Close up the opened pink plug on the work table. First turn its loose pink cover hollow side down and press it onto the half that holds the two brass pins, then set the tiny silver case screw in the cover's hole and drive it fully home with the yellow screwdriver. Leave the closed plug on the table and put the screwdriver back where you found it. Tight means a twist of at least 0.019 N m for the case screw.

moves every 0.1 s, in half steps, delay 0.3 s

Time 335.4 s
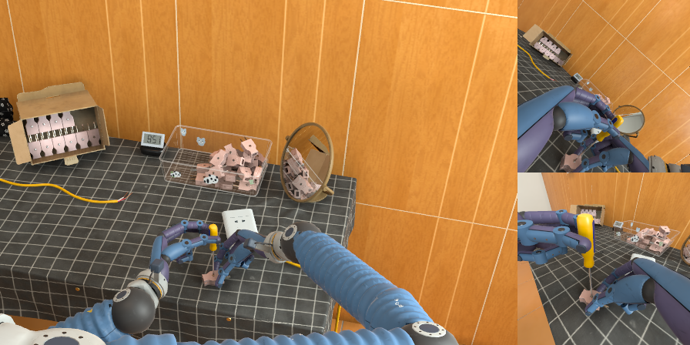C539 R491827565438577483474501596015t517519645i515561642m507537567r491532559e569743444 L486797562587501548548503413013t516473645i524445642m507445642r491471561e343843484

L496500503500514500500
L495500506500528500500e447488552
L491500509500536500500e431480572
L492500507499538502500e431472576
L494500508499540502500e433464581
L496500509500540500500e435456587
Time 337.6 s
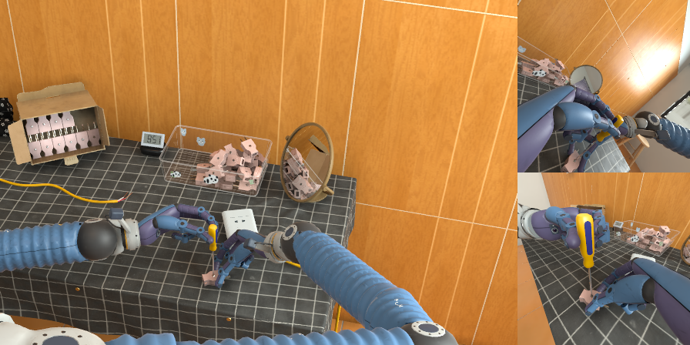C539 R491827565438577483474501596015t517519645i515561642m507537567r491532559e569743444 L486797564591501458458503409013t516473645i524445642m507445642r491471561e309805541

L500498504501522503500
L500498504501522503500
L501500503500522500500e522460528
L501500503500522500500
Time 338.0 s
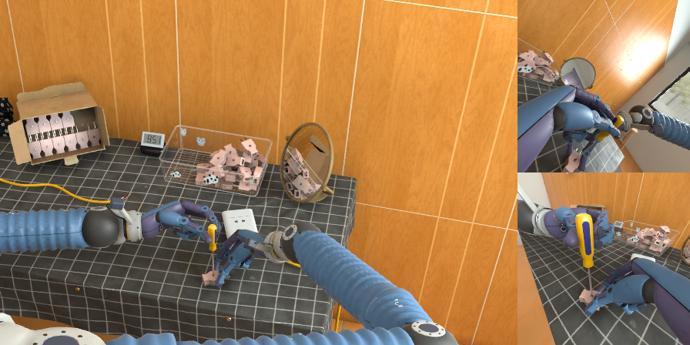C539 R491827565438577483474501596015t517519645i515561642m507537567r491532559e569743444 L486797565583501445445503417013t516473645i524445642m507445642r491471561e309794549

L501498503500522500500
L502498505501522503500
L504498502501524503500
L504498502502526501500e543470516
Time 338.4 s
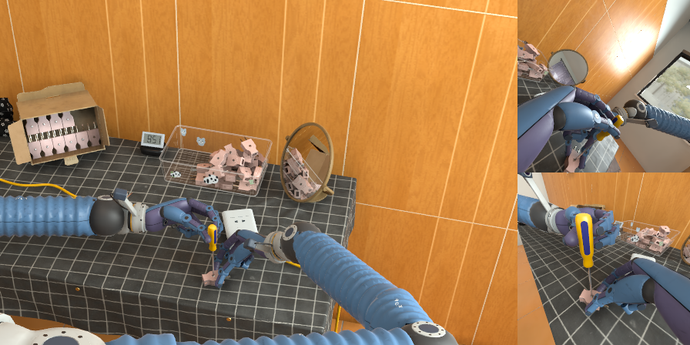C539 R491827565438577483474501596015t517519645i515561642m507537567r491532559e570743444 L486797565574501433433503426013t516473645i524445642m507445643r491471561e313785555

L504500502500528500500
L505500503500532500500
L505498504500534500500
L505498503501534503500
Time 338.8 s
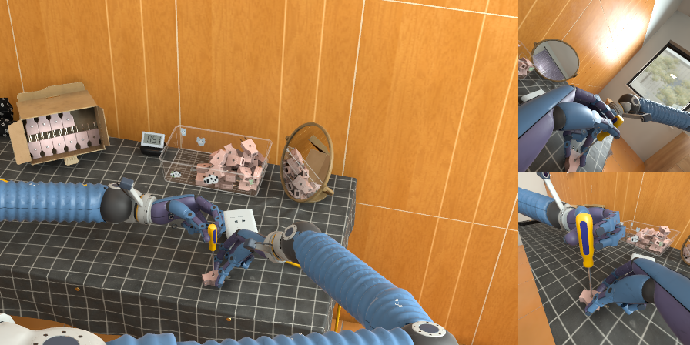C539 R491827565438577483474501596015t517519645i515561642m507537567r491532559e570743444 L486797565561501421421504439013t516473645i524445642m507445643r491471561e319777559

L504498502501524503500
hold
hold
hold
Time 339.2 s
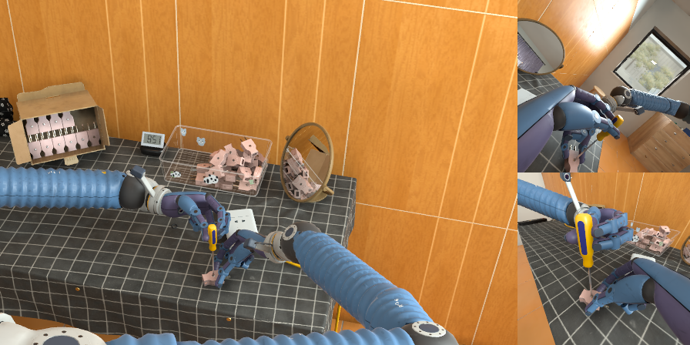C539 R491827565438577483474501596015t517519645i515561642m507537567r491532559e570743444 L487797565541502409409503459013t516473645i524445642m507445643r491471561e331770562

hold
L499494497
L499490497
L498486499
L496484498500496500500
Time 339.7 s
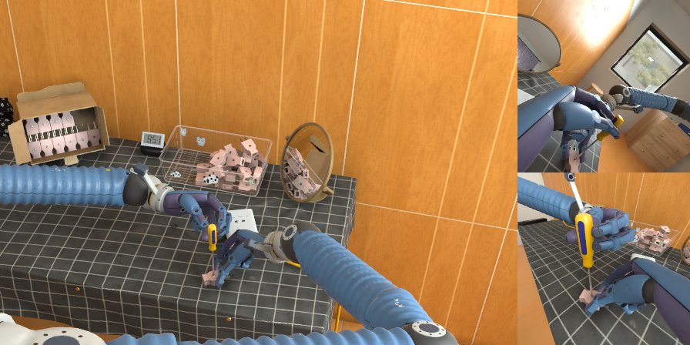C539 R491827565438577483474501596015t517519645i515561642m507537567r491532559e570743444 L487797565539502408408503461013t516473645i524445642m507445643r491471561e334769562

L491488496500476500500
L488494492501452498500
L484496488501434498500
L484496482499426497500
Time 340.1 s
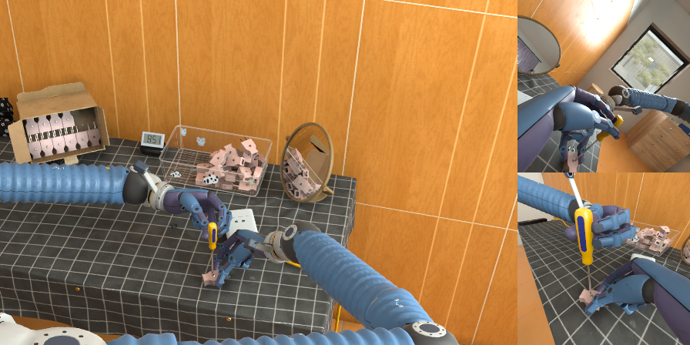C539 R491827565438577483474501596015t517519645i515561642m507537567r491532559e570743444 L487795565540502408408503460013t516473645i524445642m507445643r491471561e332768563

L486498482498430499500
L491500482498436499500
L494498484500438500500e495646392
L493500481500432500500e520646381
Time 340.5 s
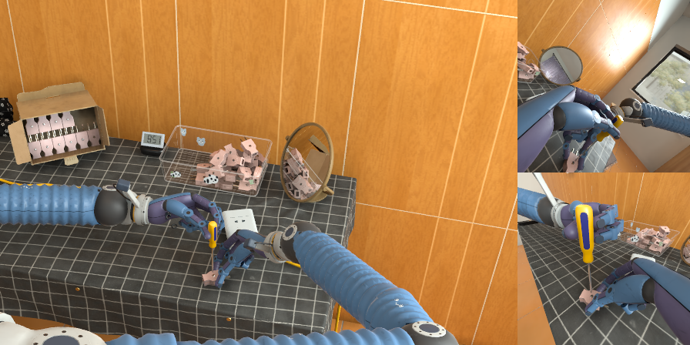C539 R491826565438577483474500596015t517519645i515561642m507537567r491532559e570743444 L486795565574502433433504426013t516473645i524445642m507445643r491471561e313782557

L495494482499426497500e548646365
R499498497 L499496479500422496500e582648344
L501496478500418496500e615634331
L503496479499420497500e629606337
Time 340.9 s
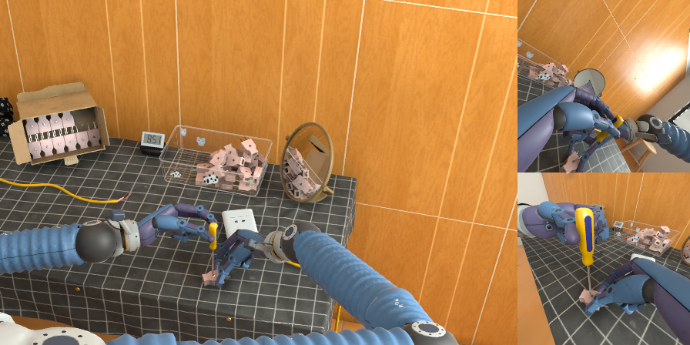C539 R491826565438577483474500596015t517519645i515561642m507537567r491532559e570743444 L486795564596503473473503404013t516473645i524445642m507445643r491471561e309809537

L505496480499428497500e630572364
L504498486501448498500e596538408
R496498500 L502500492501474498500
L498498499
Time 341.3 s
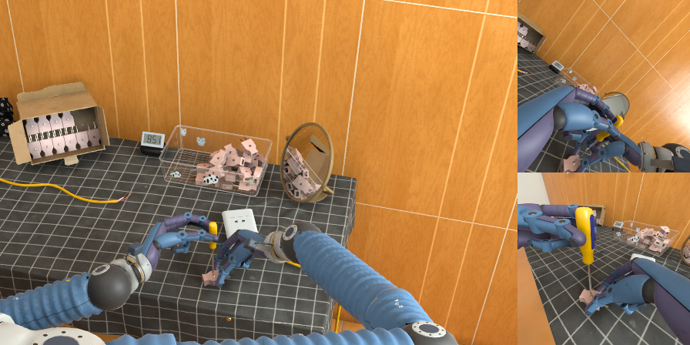C539 R491826565438577483474500596015t517520645i515561642m507537567r491532559e570743444 L486795563596502527527503404013t516473645i524445642m507445643r491471561e328835506

L498502499
hold
hold
hold
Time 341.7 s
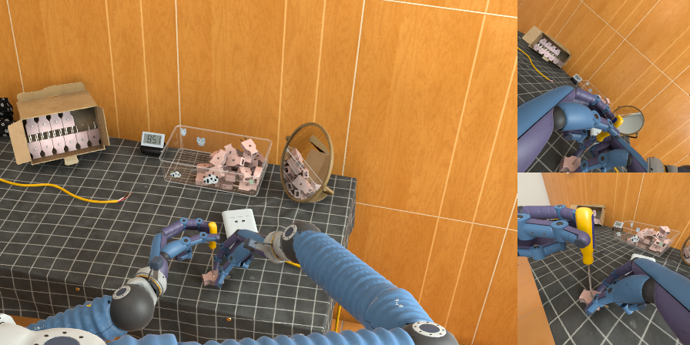C539 R491827565438577483474500596015t517519645i515561642m507537567r491532559e569743444 L486796563587501548548503413013t516473645i524445642m507445643r491471561e339840494

hold
R498496499 L498496499
hold
hold
L498498499
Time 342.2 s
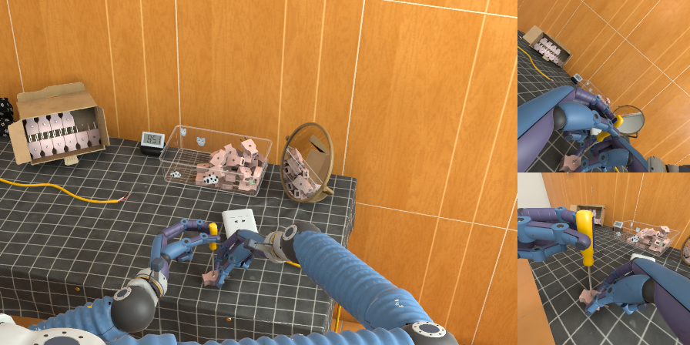C539 R491827565438577483474500596015t517519645i515561642m507537567r491532559e569743444 L486796562587501549549503413013t516473645i524445642m507445643r491471561e340840494

hold
L498500499
L498500499
L498502499
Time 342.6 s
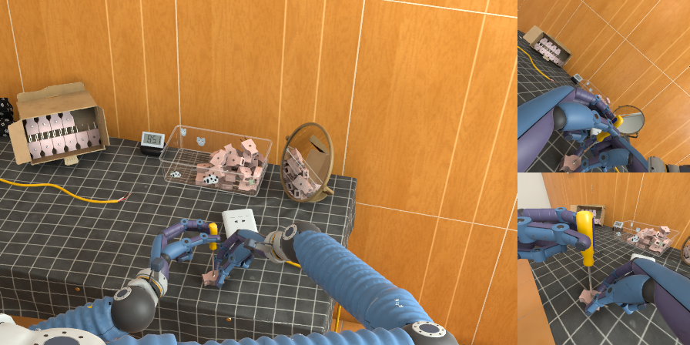C539 R491826565438577483474500596015t517519645i515561642m507537567r491532559e569743444 L486796562587501549549503413013t516473645i524445642m507445643r491471561e340840494

L498502499
hold
hold
hold
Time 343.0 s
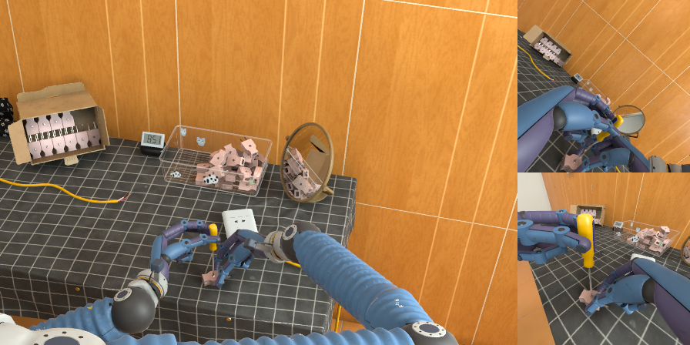C539 R491826565438577483474501596015t517520645i515561642m507537567r491532559e569743444 L486797563587501549549503413013t516473645i524445643m507445643r491471561e340840493

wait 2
L496500503500514500500
L495500506500530500500e448484549
L491500509500536500500e435474564
L492500507500538500500e435468569
L495500506500540500500e436462570
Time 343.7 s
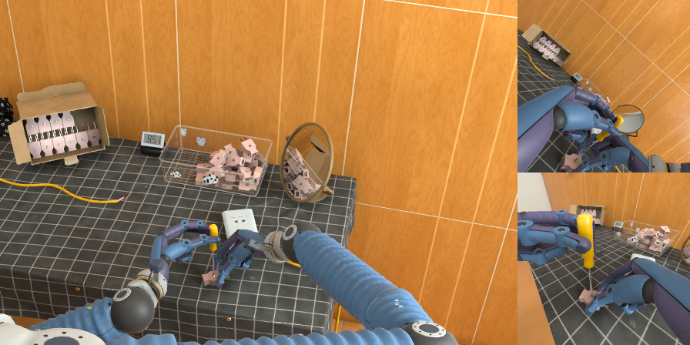C539 R491827565438577483474501596015t517520645i515561642m507537567r491532559e569743444 L486797562589501546546503411013t516473645i524445643m507445643r491471561e338840494

L494500508499540502500
L496500509499538502500e450460560
L496500509500538500500e459464549
L497500507500536500500e464458554
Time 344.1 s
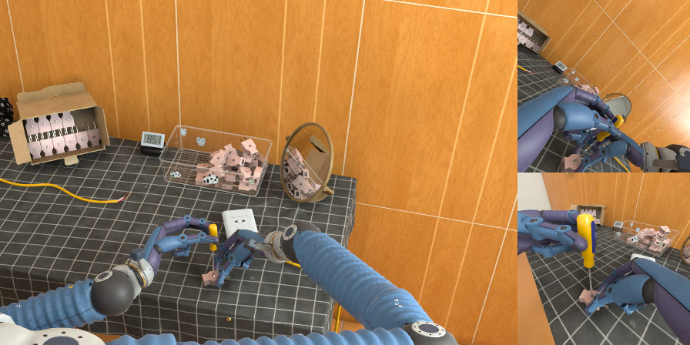C539 R491827565438577483474501596015t517520645i515561642m507537567r491532559e569743444 L486797563598500521521504402013t517473645i524445643m507445643r491471561e325834508

L497500507499532502500
L497500505499530502500
L497500507500528500500
L497500505500528500500
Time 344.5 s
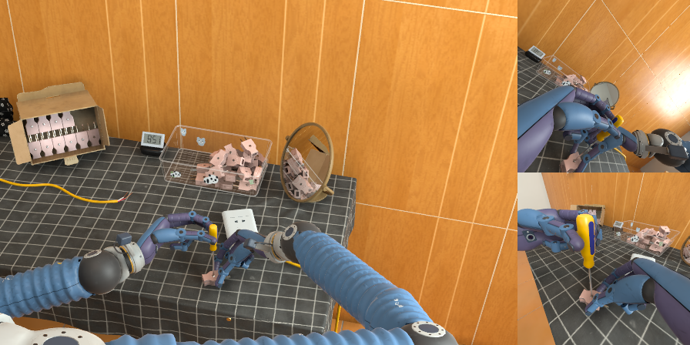C539 R491826565438577483474501596015t517520645i515561642m507537567r491532559e569743444 L486797563600500495495503400013t516473645i524445643m507445643r491471561e315826519

L499500506501528503500
L499500506501526503500
L499500506499526502500
L499500506499528502500
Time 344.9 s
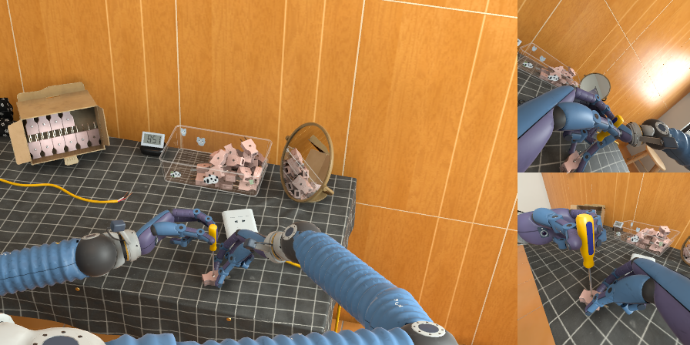C539 R491827565438577483474501596015t517520645i515561642m507537567r491532559e569743444 L486797564597500475475503403013t516473645i524445643m507445643r491471561e310815531

L499500506500528500500
L499500506500526500500
L500500504499526502500
L499500506501526503500
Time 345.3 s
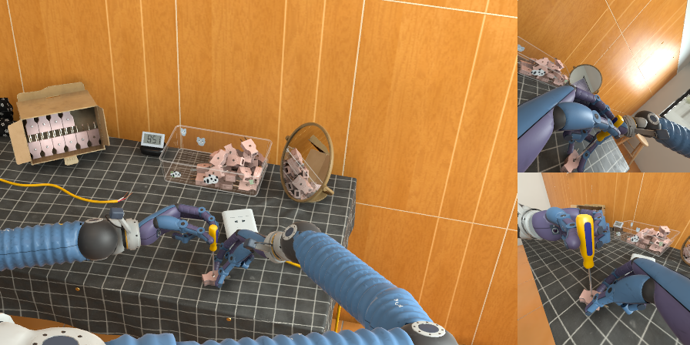C539 R491827565438577483474501596015t517520645i515561642m507537567r491532559e569743444 L486797564591501459459503409013t516473645i524445642m507445643r491471561e309802543

L499500506501526503500
L500500504502526501500
L502500505500528500500
L503500504499528502500
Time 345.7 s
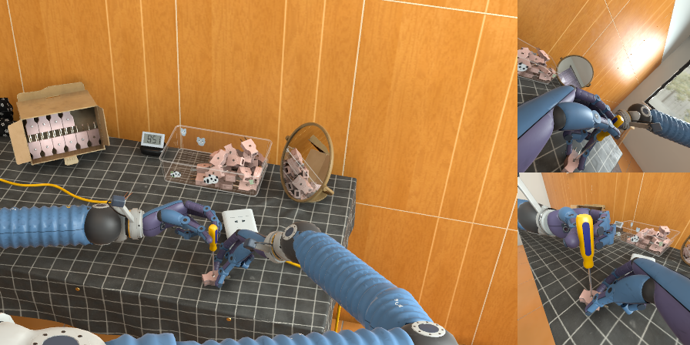C539 R491826565438577483474501596015t517520645i515561642m507537567r491532559e569743444 L486797564581501441441503419013t516473645i524445642m507445643r491471561e311790552

L503500504501530503500
L503500504502532501500
L505500504502534501500
L505500504501536503500
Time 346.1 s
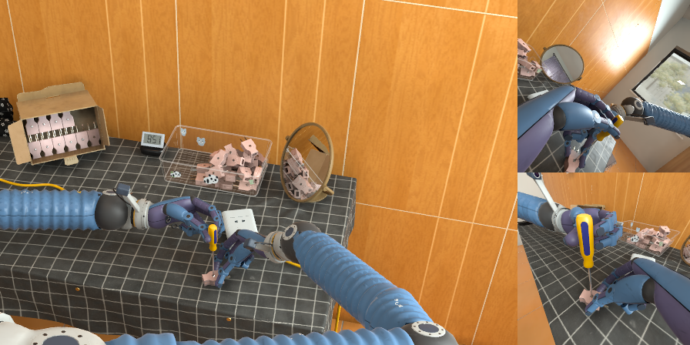C539 R491827565438577483474501596015t517520645i515561642m507537567r491532559e570743444 L486797565568501427427503432013t516473645i524445642m507445643r491471561e317780558

L505500504501536503500
L504500502500524500500
hold
hold
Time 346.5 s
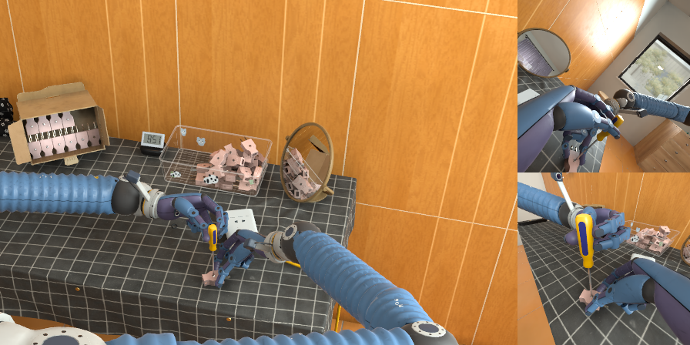C539 R491826565438577483474501596015t517520645i515561642m507537567r491532559e570743444 L487797565549501413413503451013t516473645i524445642m507445643r491471561e328771562

L496500500
R498498499
hold
hold
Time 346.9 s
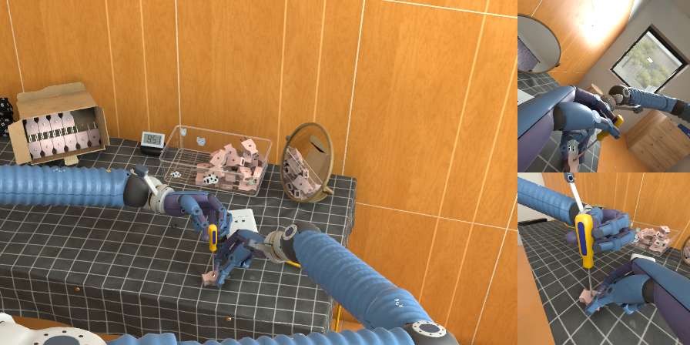C539 R491826565438577483474501596015t517520645i515561642m507537567r491532559e570743444 L487797565539501408408504461013t516473645i524445642m507445643r491471561e334769562

L496494498
L496490498
L497486501
L498484499502496501500
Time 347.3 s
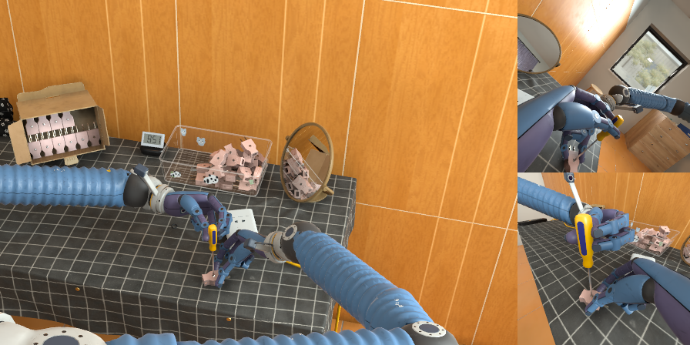C539 R491827565438577483474501596015t517520645i515561642m507537567r491532559e569743444 L487797565539501408408504461013t516473645i524445642m507445643r491471561e334769562

L493488497500476500500
L486494491500452500500
L484498488500434500500
L485496484500428500500
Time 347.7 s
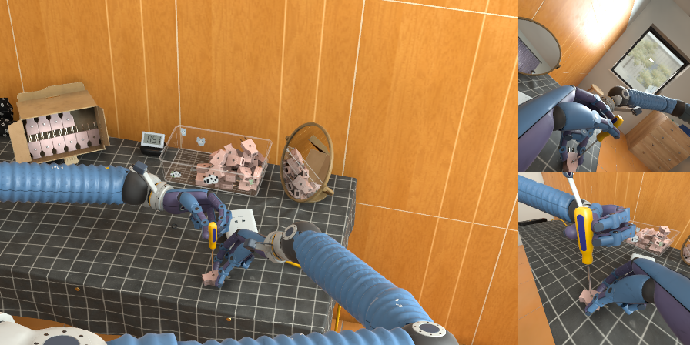C539 R491827565438577483474501596015t517519645i515561642m507537567r491532559e570743444 L487795565542502409409503458013t516473645i524445642m507445643r491471561e333767563

L486498482498432499500
L490498484498438499500
L492500485501442498500e494652391
L495500482501438498500e517650380
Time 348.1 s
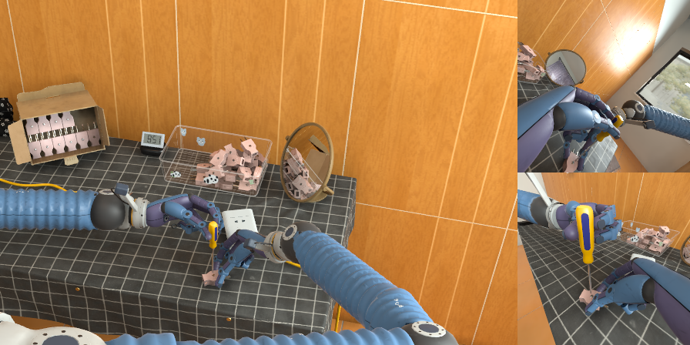C539 R491826565438577483474500596015t517520645i515561642m507537567r491532559e570743444 L486795565578502437437503422013t516473645i524445642m507445643r491471561e313780557

R499498497 L495498482499430497500e538634381
L497494479499424497500e567628370
L499496478500418496500e603630347
R498498499 L504498478500418496500e628614341
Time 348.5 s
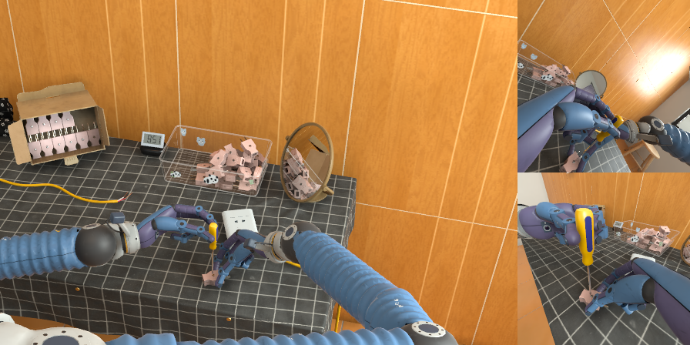C539 R491827565438577483474500596015t517519645i515561642m507537567r491532559e570743444 L486796564597503476476504403013t516473645i524445642m507445643r491471561e309809537

L505496480499424497500e632580361
L504496486499442497500e606544402
L502500492501470498500e560520448
R496498500 L499500497501490498500
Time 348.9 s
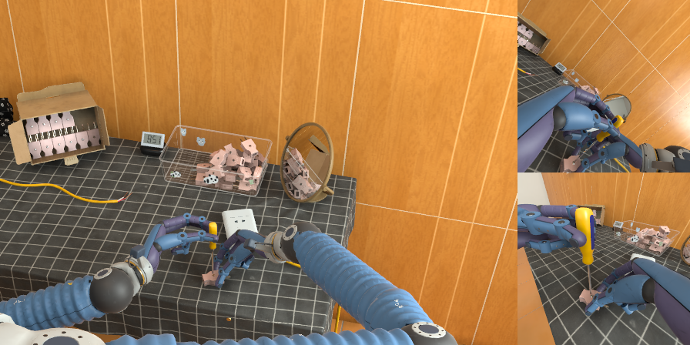C539 R491827565438577483474500596015t517520645i515561642m507537567r491532559e570743444 L486795563595502531531504405013t516473645i524445642m507445643r491471561e326833509

L498502499
hold
L501498498
hold
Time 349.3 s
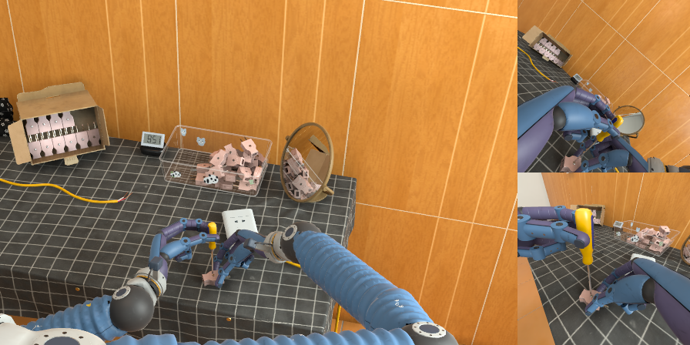C539 R491827565438577483474501596015t517519645i515561642m507537567r491532559e569743444 L486796563587501548548503413013t516473645i524445642m507445643r491471561e338839496

hold
R499496497
hold
hold
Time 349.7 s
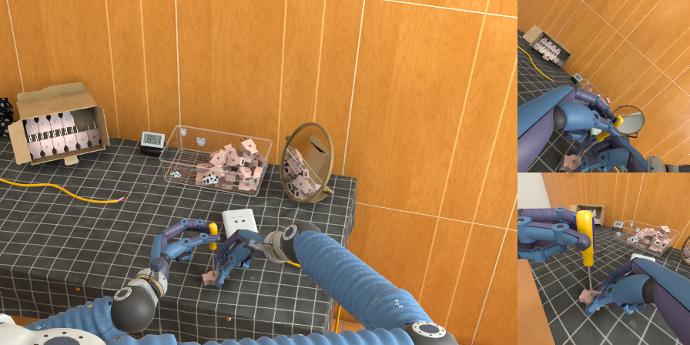C539 R491827565438577483474501596015t517519645i515561642m507537567r491532559e569743444 L486796562587501549548503413013t516473645i524445642m507445643r491471561e339839496

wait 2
L497498501
L496500500
L496500498
L499502497
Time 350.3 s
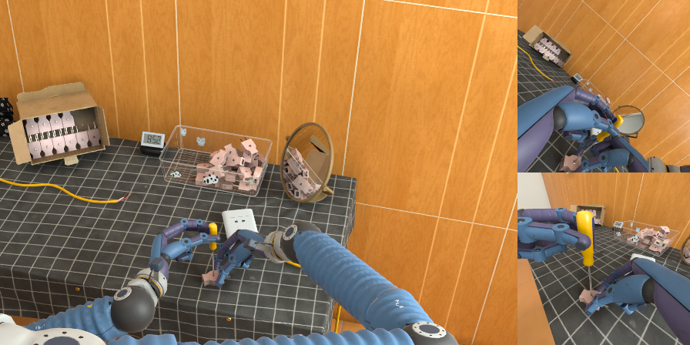C539 R491826565438577483474500596015t517520645i515561642m507537567r491532559e569743444 L486796563587501549549503413013t516473645i524445642m507445643r491471561e339839496

hold
L498502499
hold
hold
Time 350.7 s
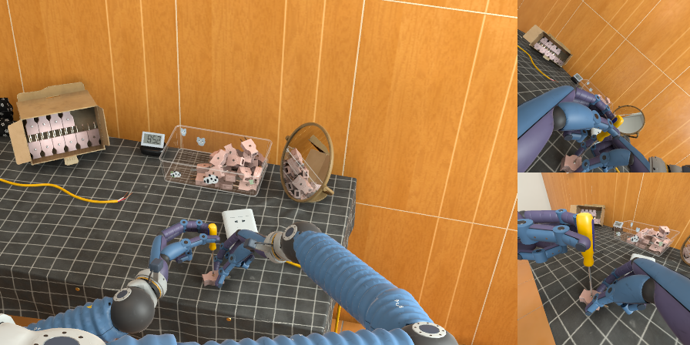C539 R491827565438577483474500596015t517520645i515562642m507537567r491532559e569743444 L486797563587501549548503413013t516473645i524445643m507445643r491471561e339839496

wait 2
L498498499
L498494499
L499492497
L500492496
hold
L498496499
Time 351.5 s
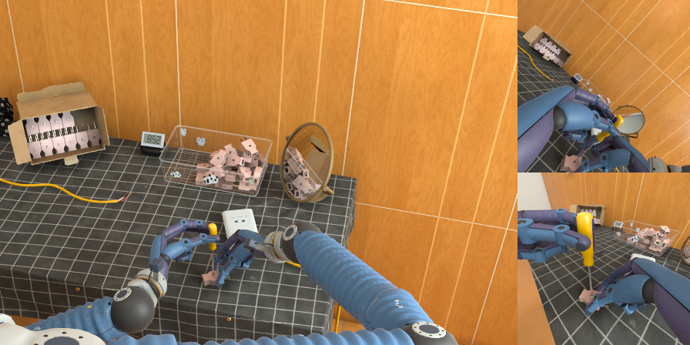C539 R491827565438577483474501596015t517520645i515562642m507537567r491532559e569743444 L486797563587501549549503413013t516473645i524445642m507445642r491471561e339839496

L498500499
L498502499
L498502499
L498502499
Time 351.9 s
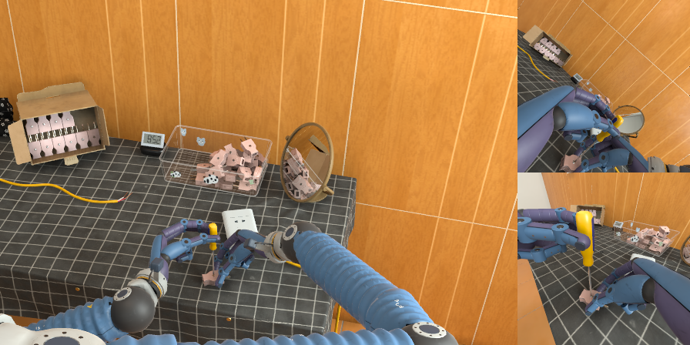C539 R491826565438577483474500596015t517520645i515561642m507537567r491532559e569743444 L486796562587501549549503413013t516473645i524445643m507445642r491471561e339839496

L498502499
hold
hold
hold
hold
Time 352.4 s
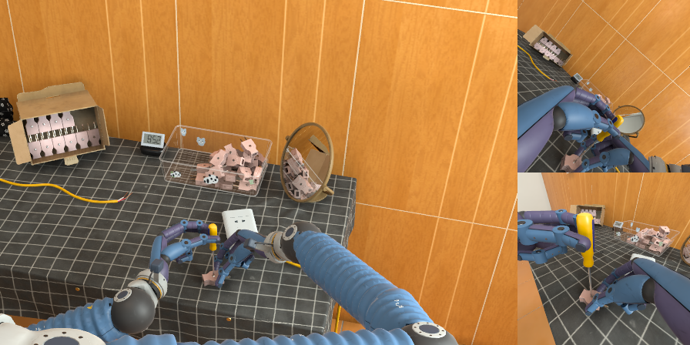C539 R491827565438577483474501596015t517520645i515562642m507537567r491532559e569743444 L486797563587501549549503413013t517473645i524445643m507445642r491471561e339840495

L498496499
L498492499e503496508
hold
L498492499
hold
L498496499
hold
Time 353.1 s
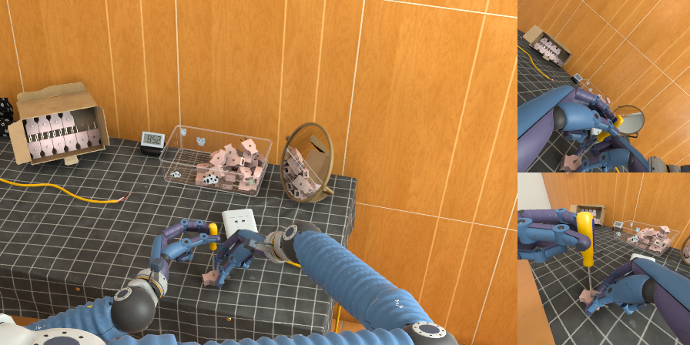C539 R491827565438577483474501596015t517520645i515561642m507537567r491532559e569743444 L486797563587501549549503413013t516473645i524445643m507445642r491471561e339839496

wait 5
L497498501
hold
L496500498
L496500498
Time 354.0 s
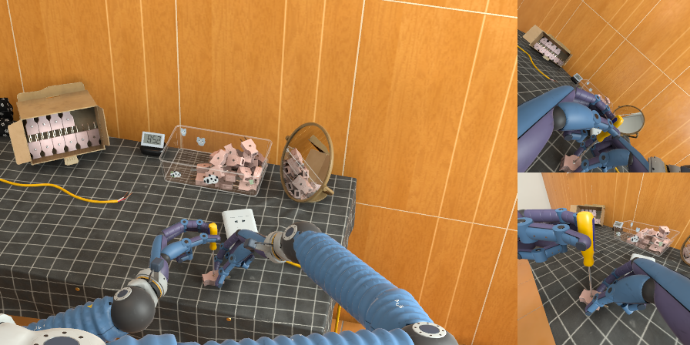C539 R491826565438577483474500596015t517520645i515561642m507537567r491532559e569743444 L486796563587501549549503413013t516473645i524445643m507445642r491471561e339839496

L498502499
hold
hold
hold
